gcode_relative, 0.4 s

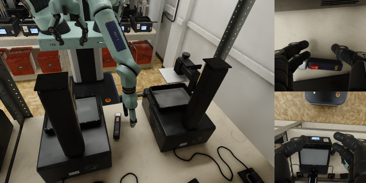R 447 -50 373, 0 0 -100, 0 100 0, 63, tips 0 -44 176, 15 42 178, -15 42 178. L 697 176 60, 8 7 -99, 100 -5 8, 54, tips 0 39 177, 15 -38 178, -15 -37 178. Camera 1187 4 694, -70 28 -66, 30 95 8

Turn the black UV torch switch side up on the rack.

T1 G91 G1 X0.1 Y-0.1 Z0.0 A0.0 B0.0 C0.0 S64.5
T2 G91 G1 X-1.0 Y-10.7 Z0.1 A-0.6 B-2.4 C-23.8 S54.9
